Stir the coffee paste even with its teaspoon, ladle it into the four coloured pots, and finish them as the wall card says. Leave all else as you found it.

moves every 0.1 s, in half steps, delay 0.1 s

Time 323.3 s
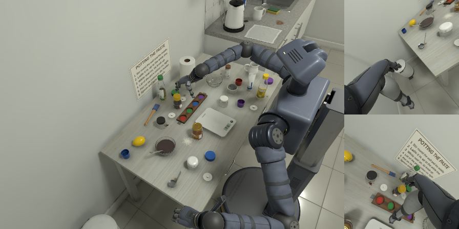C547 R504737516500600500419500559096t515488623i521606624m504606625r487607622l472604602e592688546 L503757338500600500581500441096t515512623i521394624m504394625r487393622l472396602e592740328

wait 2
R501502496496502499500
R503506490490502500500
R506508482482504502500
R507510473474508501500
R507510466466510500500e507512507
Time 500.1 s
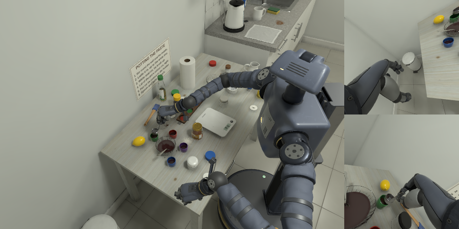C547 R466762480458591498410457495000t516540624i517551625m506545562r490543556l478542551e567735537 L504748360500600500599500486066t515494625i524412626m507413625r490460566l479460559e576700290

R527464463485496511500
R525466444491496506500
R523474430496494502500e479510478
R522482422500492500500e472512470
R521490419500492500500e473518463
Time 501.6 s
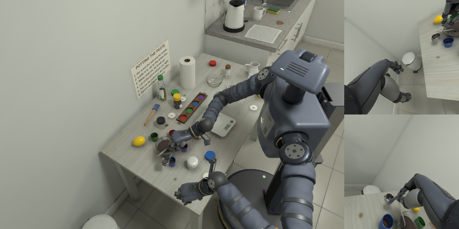C547 R484756423454587481414451484000t516540624i517551625m506545562r490543556l478542551e557749510 L504748360500600500599500486066t515494625i524412626m507413625r490460566l479460559e576700290

R520546435e507524456
R517548443500494500500
R514544456
R511540471
R506530485497498500500
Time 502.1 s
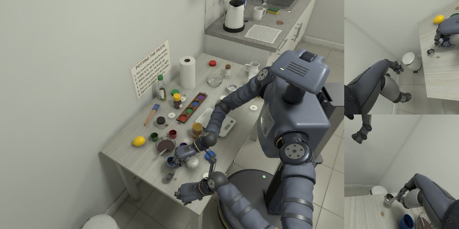C547 R489768408455587479415452479000t516540624i517551625m506545562r490543556l478542551e559755499 L504748360500600500599500486066t515494625i524412626m507413625r490460566l479460559e576699290

R501520496
hold
hold
hold
hold
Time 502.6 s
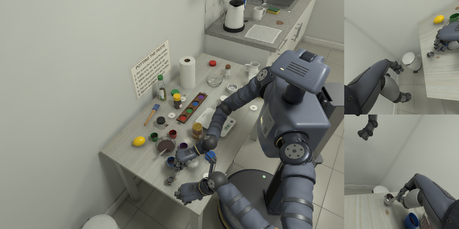C547 R489771407455587478415451479000t516540624i517551625m506545562r490543556l478542551e561756498 L504748360500600500599500486066t515494625i524412626m507413625r490460566l479460559e576699290

hold
hold
hold
hold
hold
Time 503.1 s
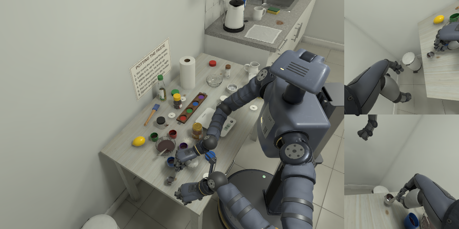C547 R489771407455587478415451479000t516540624i517551625m506545562r490543556l478542551e561756498 L504748360500600500599500486066t515494625i524412626m507413625r490460566l479460559e576699290

R501502498502498501500
R502506497
R506512495503494502500
R509516491505492504500
R507518493505492504500
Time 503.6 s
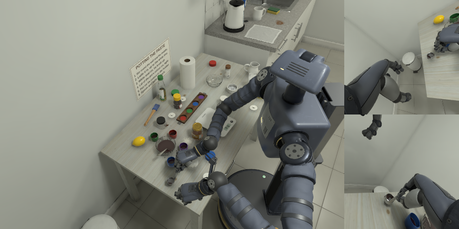C547 R490773406455587478417450476000t516540624i517551625m506545562r490543556l478542551e561757498 L504748360500600500599500486066t515494625i524412626m507413625r490460566l479460559e576699290

R506518492503492502500
R504514495
R501512498
R500508500
R500506500t504523490i505474486
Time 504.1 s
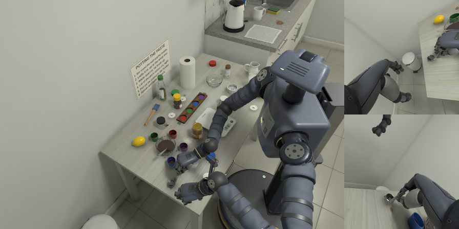C547 R491777405455586478418450471000t516540624i517551625m506545562r490543556l478542551e562757498 L504748360500600500599500486066t515494625i524412626m507413625r490460566l479460559e576699290

Rt501508497i501491496
Rt500499500i500501500
Rt500498500i500502500
Rt500497500i500503500
Rt501497500i500504500
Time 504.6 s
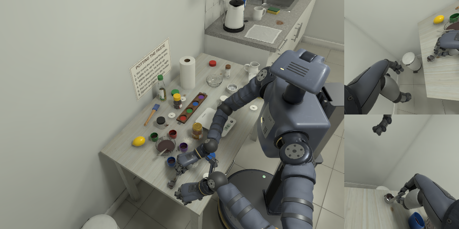C547 R491777405454586478418450471000t515538624i517553625m506545562r490543556l478542551e562757498 L504748360500600500599500486066t515494625i524412626m507413625r490460566l479460559e576699290

Rt500488500i498513500m500499505r500498504l500500503
Rt500488500i499514500m500499504r500499504l500499503
Ri499511500m500499507r500498507l501498506
Rm500500505
Rr500500503l500500503
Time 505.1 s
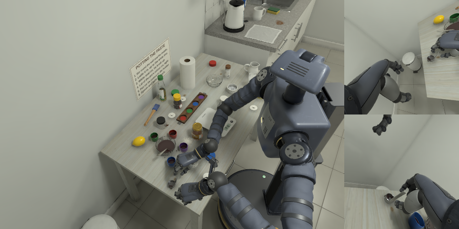C547 R491777405455586478418450471016t515525624i515569625m506544569r490541562l479540556e562757498 L504748360500600500599500486066t515494625i524412626m507413625r490460566l479460559e576699290

Rm500500502r500500502l500500502
R502498501m500500502r500500502
R503494500m500500502
R504490501m500500502r500500501l500500501
R508482503m500500502e493494510
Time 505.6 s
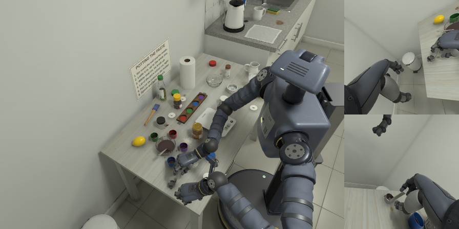C547 R491777405455586478418450471017t515524624i515570625m506544572r490540565l478539559e562757498 L504748360500600500599500486066t515494625i524412626m507413625r490460566l479460559e576699290

R511474505
R513466507
R514462505
R514464505
R511470505
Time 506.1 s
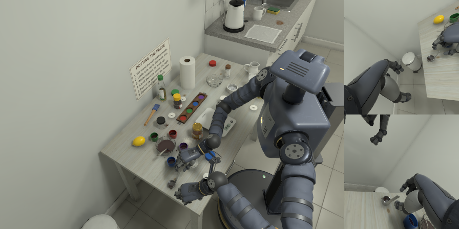C547 R494769406454586478419450471017t515524624i515570625m506544574r490540566l478539560e561756500 L504748360500600500599500486066t515494625i524412626m507413625r490460566l479460559e576700290

R508478503
R503486502
R502494501
R502498501
hold
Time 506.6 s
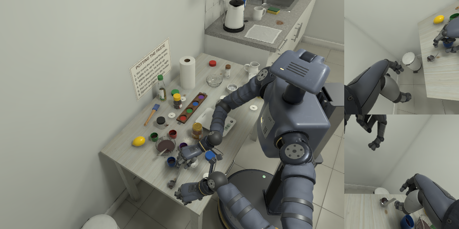C547 R496765407454586478418450471017t515524624i515570625m506544574r490540566l478539560e560755500 L504748360500600500599500486066t515494625i524412626m507413625r490460566l479460559e576700290

hold
R493502507502500497500t500504500i500496500
R484504516504500491500i500495500
R469508529508500481500t500504500i500495500e471472516
R456512544512502474500t500504500i500495500e462460519
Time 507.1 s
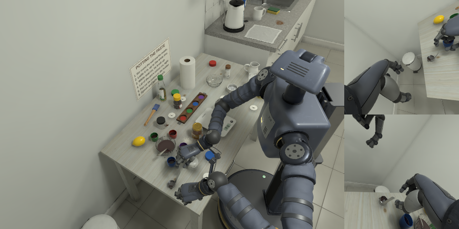C547 R494765409459589480416454470012t516528624i515566626m506544574r490540566l478539560e559754501 L504748360500600500599500486066t515494625i524412626m507413625r490460566l479460559e576700290

R445514556516504467500i500495500
R438516562517504463500t499503500i500494500
R438516562517502463500t499503500i500494500
R441520558516502465500t500504500i501494500
R449526550512502474500t500504500i501494500
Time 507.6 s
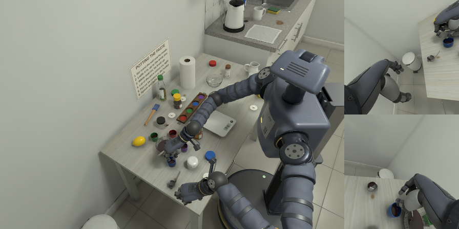C547 R480770425488599495406487468003t515533624i516558626m506544574r490540566l478539560e548743505 L504748360500600500599500486066t515494625i524412626m507413625r490460566l479460559e576700290

R458532538508502481500t500504500i501494499
R467536528t500504500
R473536520t500504500
R477532518500500500500t500504500i500499500
R477520515t500505500
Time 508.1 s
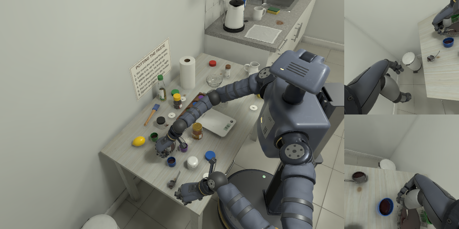C547 R470779434500600500405499469000t515538624i517551625m506544574r490540566l478539560e545739504 L504748360500600500599500486066t515494625i524412626m507413625r490460566l479460559e576700290

R478510514t500501500i500499500
R478504514t501510497i502490497m500500499r500500499l501500499
R479500512t500505498i501494498m500500497r500500497l501500497
R481500513t501508497i501492497
R481500513t500505499i500498499m500500497r500500497l500500497
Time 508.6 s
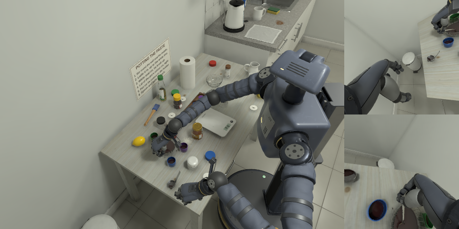C547 R464781437500600500405500469000t515539625i517550625m506544572r490540564l479540558e544738503 L504748360500600500599500486066t515494625i524412626m507413625r490460566l479460559e576700290

R481500513t500505499i500501500r500501499l500500499
R482500514t500505499m500500501r500500501l500500501
R485498514t501504499i500503501m500500502r500500502l500500502e492488504
R485498514m500500503r500500503l500500502
R486500512t500504499l500500502
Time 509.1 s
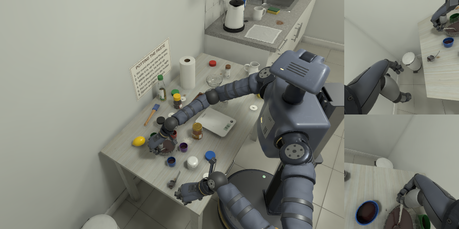C547 R460781441499600500405499469000t515539625i517551625m506544572r490540564l479539558e543736503 L504748360500600500599500486066t515494625i524412626m507413625r490460566l479460559e576700290

R491502509t500506498i500497499r500500501l500500501
R494500505t500507498m500500499r500500499l501500499
Rt501506498m500500498r500500498l501500498
Rt501509498i501494498
Rt502518494i502485494m500500498r500500498l500500499
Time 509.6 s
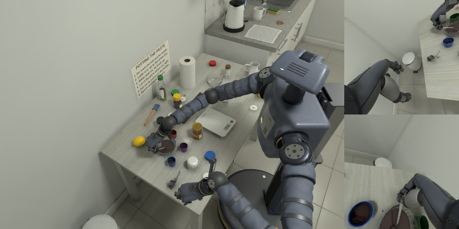C547 R458781443500600500405499469000t514540625i517551625m506544572r490541564l479539557e542735503 L504748360500600500599500486066t515494625i524412626m507413625r490460566l479460559e576700290

Rt502516495i502487495m500500497r500500498l500501498
Rt501503499i500501500m500500499r500500499l500500499
Rm500500502r500500501l500500501
Rm500500503r500500503l500499503
Rm500500503
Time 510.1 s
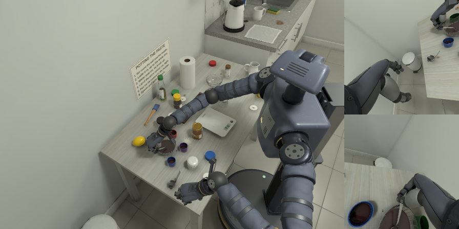C547 R458781443499600500405499469000t514539625i517550625m506544571r490540563l479540557e542735503 L504748360500600500599500486066t515494625i524412626m507413625r490460566l479460559e576700290

Rt501504499m500500502
Rr500500501l500500501
Ri500502500m500500501
hold
Rt501503499
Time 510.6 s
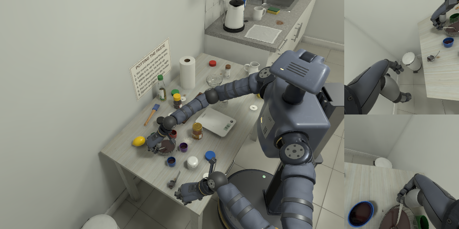C547 R458781443499600500405499469000t514539625i517550625m506544574r490540565l478539559e542735503 L504748360500600500599500486066t515494625i524412626m507413625r490460566l479460559e576700290

hold
hold
hold
hold
hold
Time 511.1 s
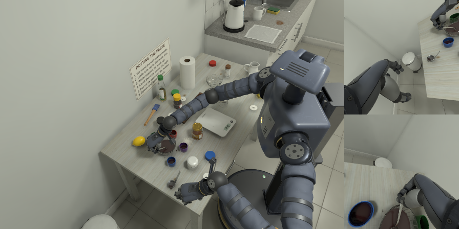C547 R458781443499600500405499469000t514539625i517550625m506544574r490540566l478539559e542735503 L504748360500600500599500486066t515494625i524412626m507413625r490460566l479460559e576700290

hold
hold
hold
hold
hold
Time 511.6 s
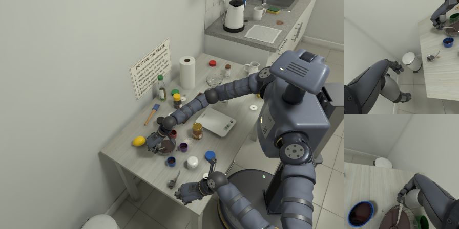C547 R458781443499600500405499469000t514539625i517550625m506544574r490540566l478539559e542735504 L504748360500600500599500486066t515494625i524412626m507413625r490460566l479460559e576700290

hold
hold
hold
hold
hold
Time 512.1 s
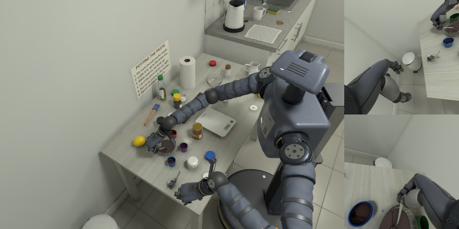C547 R458781443499600500405499469000t514539625i517550625m506544574r490540566l478539559e542735504 L504748360500600500599500486066t515494625i524412626m507413625r490460566l479460559e576700290

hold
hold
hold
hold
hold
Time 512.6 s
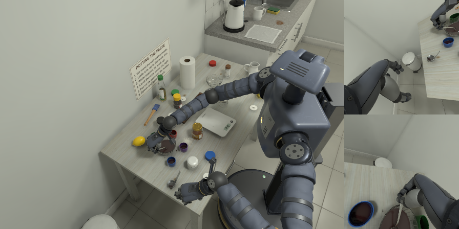C547 R458781443499600500405499469000t514539625i517550625m506544574r490540566l478539559e542735504 L504748360500600500599500486066t515494625i524412626m507413625r490460566l479460559e576700290

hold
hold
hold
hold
Rt501503499i500502500
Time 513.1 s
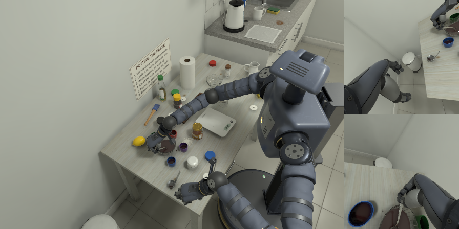C547 R458781443499600500405499469000t514539625i517550625m506544574r490540566l478539559e542735504 L504748360500600500599500486066t515494625i524412626m507413625r490460566l479460559e576700290

hold
hold
hold
Rt501504499
hold
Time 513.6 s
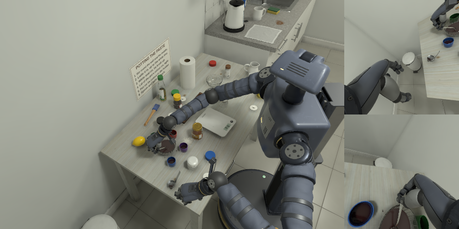C547 R458781443499600500405499469000t514539625i517550625m506544574r490540566l478539559e542735504 L504748360500600500599500486066t515494625i524412626m507413625r490460566l479460559e576700290

hold
hold
Rt501503499
hold
hold
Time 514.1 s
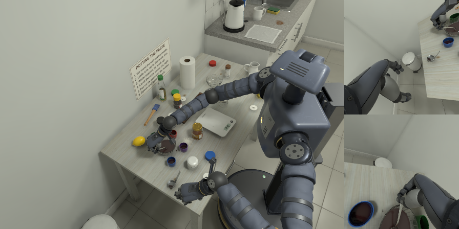C547 R458781443499600500405499469000t514539625i517550625m506544574r490540566l478539559e542735504 L504748360500600500599500486066t515494625i524412626m507413625r490460566l479460559e576700290

Rt501504499i500501500
hold
hold
hold
Ri500502500
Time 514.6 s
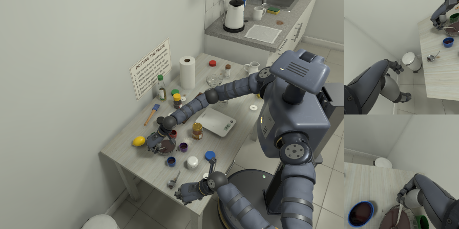C547 R458781443499600500405499469000t514539625i517550625m506544574r490540566l478539559e542735504 L504748360500600500599500486066t515494625i524412626m507413625r490460566l479460559e576700290

hold
hold
hold
hold
hold
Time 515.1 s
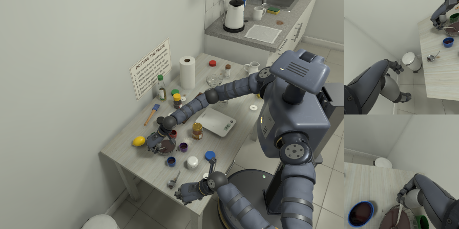C547 R458781443499600500405499469000t514539625i518550625m506544574r490540566l478539559e542735504 L504748360500600500599500486066t515494625i524412626m507413625r490460566l479460559e576700290

hold
hold
hold
Rt501503499
hold
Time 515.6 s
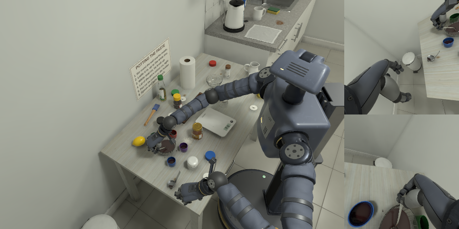C547 R458781443499600500405499469000t514539625i518550625m506544574r490540566l478539559e542735504 L504748360500600500599500486066t515494625i524412626m507413625r490460566l479460559e576700290

hold
hold
Rt500504499m500500499
hold
Rr500500499l501500499
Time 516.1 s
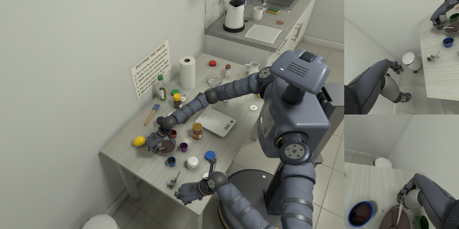C547 R458781443499600500405499469000t514539625i518550625m506544573r490540566l478539559e542735504 L504748360500600500599500486066t515494625i524412626m507413625r490460566l479460559e576700290

hold
hold
hold
Rt501503499
hold
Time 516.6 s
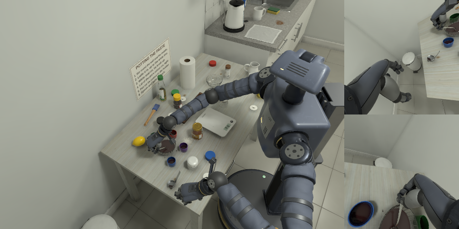C547 R458781443499600500405499469000t514539625i518550625m506544573r491540565l479539558e542735504 L504748360500600500599500486066t515494625i524412626m507413625r490460566l479460559e576700290

hold
Rt501504499
hold
hold
hold
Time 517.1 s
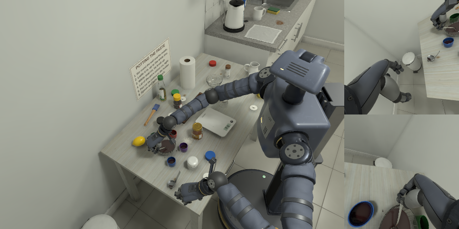C547 R458781443499600500405499469000t514539625i518550625m506544573r491540565l479539558e542735504 L504748360500600500599500486066t515494625i524412626m507413625r490460566l479460559e576700290

hold
hold
hold
Ri500502500
hold
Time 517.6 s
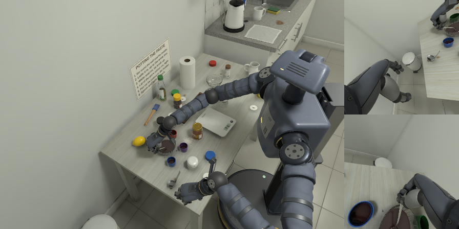C547 R458781443499600500405499469000t514539625i518550625m506544573r491540565l479539558e542735504 L504748360500600500599500486066t515494625i524412626m507413625r490460566l479460559e576700290

hold
hold
hold
Rt500503499
hold
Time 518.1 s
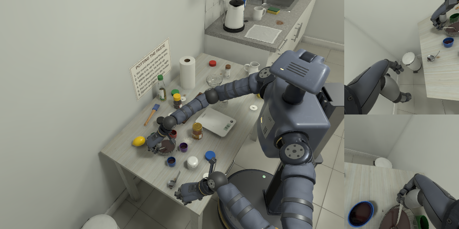C547 R458781443499600500405499469000t514539625i518550625m506544573r491540565l479539558e542735504 L504748360500600500599500486066t515494625i524412626m507413625r490460566l479460559e576700290

hold
hold
Rt501504499i500502500
R500498500
R501492498i500502500
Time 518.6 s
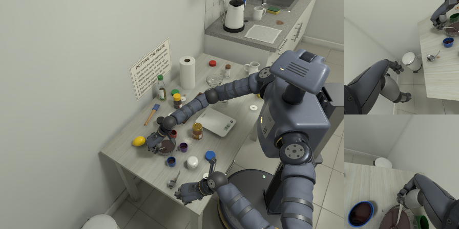C547 R458781443499600500405499469000t514539625i518550625m506544573r491540565l479539558e542735504 L504748360500600500599500486066t515494625i524412626m507413625r490460566l479460559e576700290

R504482495i500502500
R507470493i500502500
R509460491i500502500
R507454490501500498500i500502500
R507456490
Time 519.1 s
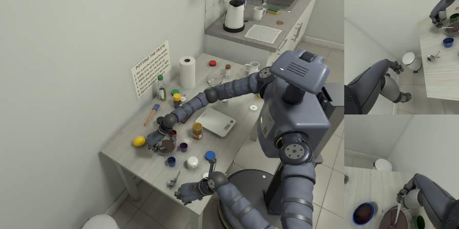C547 R459774441499600500405499469000t514539624i518550625m506544573r491540565l479539558e541733504 L504748360500600500599500486066t515494625i524412626m507413625r490460566l479460559e576700290

R506466492
R505480494
hold
hold
hold
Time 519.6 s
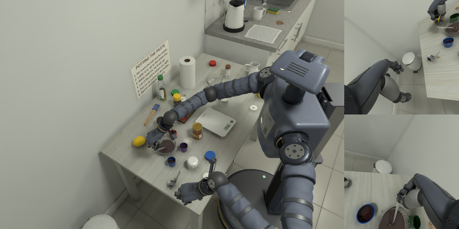C547 R460768439500600500405500469000t514539624i518550625m506544573r491540565l479539558e540731504 L504748360500600500599500486066t515494625i524412626m507413625r490460566l479460559e576700290

hold
hold
Rt500502499i500504501
Rt500493501i499515503
Rt500477503i498533504
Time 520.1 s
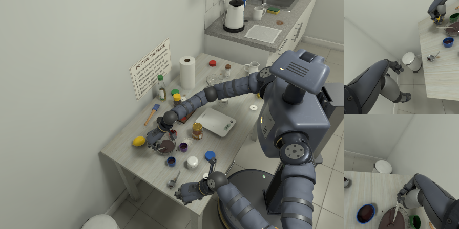C547 R460768439500600500405500469000t514538624i518551626m506544573r491540565l479539558e540731504 L504748360500600500599500486066t515494625i524412626m507413625r490460566l479460559e576700290

Rt500458501i497543501m500500501r500500501l500500501
Rt501461498i498539497
Rt501471495
Ri500515495
hold
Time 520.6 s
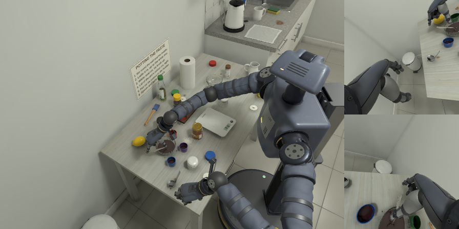C547 R460768439500600500405500469066t515490624i515599626m506544574r491540566l479539559e539731504 L504748360500600500599500486066t515494625i524412626m507413625r490460566l479460559e576700290

Ri500506498
hold
Ri500503499
R508500499500498500500t500501501
R519502494500496500500
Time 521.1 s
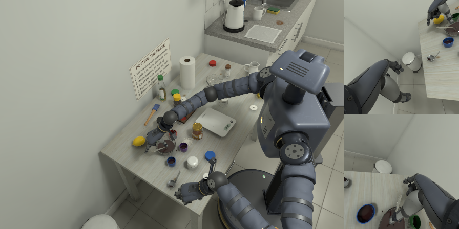C547 R460768439500600500405500469073t515487622i515606624m506544574r491540566l479539559e539731504 L504748360500600500599500486066t515494625i524412626m507413625r490460566l479460559e576700290

R539506484500492500500
R562508473500488500500t501504501i500498500
R583512464500484500500t500512502i499490502
R596512459500482500500t500515501i500488501e523522519
R602514458500480500500i500491500e523520516
